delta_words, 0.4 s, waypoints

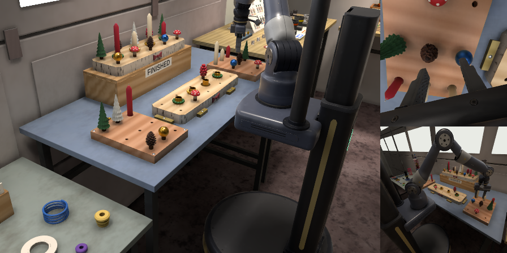R 257 558 1786, 0 100 -1, -7 -1 -100, 50. Base. Camera 680, 2 49 87, 100 -4 0

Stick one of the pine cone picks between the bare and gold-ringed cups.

R right 18 down 48 away 22 ccw 3 B500500500
